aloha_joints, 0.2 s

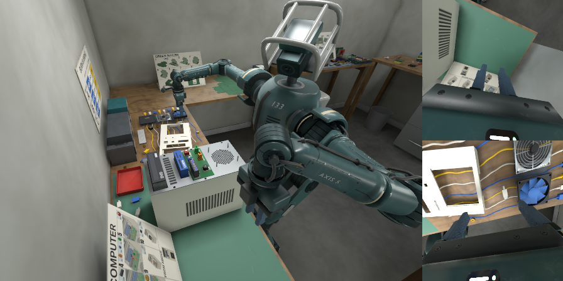R joints 90 90 -94 97 -90 87 10, 367 -520 126, -1 1 -100, -5 -100 -1, 109. L joints 126 71 -101 99 106 -111 39, 400 390 326, 0 0 -100, -14 99 0, 27. Torso joints 339. Base. Camera 607 616 759, -30 -74 -60, -93 36 2
[2.204, 1.231, -1.769, 1.733, 1.853, -1.932, 0.673, 0.24, 1.571, 1.572, -1.632, 1.695, -1.570, 1.517, 0.170, 0.99, 0.339, 0.000, 0.000, 0.000]

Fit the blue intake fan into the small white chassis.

[2.204, 1.231, -1.769, 1.733, 1.853, -1.932, 0.673, 0.24, 1.521, 1.595, -1.645, 1.555, -1.568, 1.453, 0.015, 0.99, 0.339, 0.000, 0.000, 0.000]
